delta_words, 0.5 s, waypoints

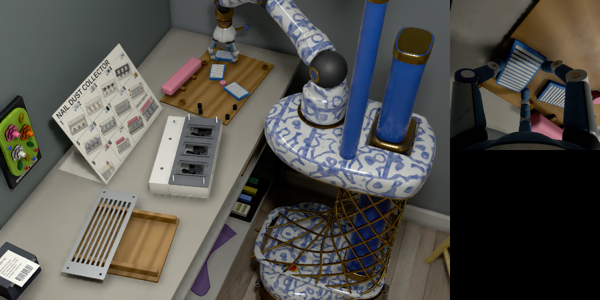R -17 1434 1963, 0 100 2, -22 2 -97, 67, tips 0 -47 147, 34 20 147, -33 20 147. Base. Camera 1462, -1 71 71, 100 1 0

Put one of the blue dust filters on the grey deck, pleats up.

R left 6 up 33 near 37 tipaway 0 close 15t500511499i496492498m504492498 B500500500
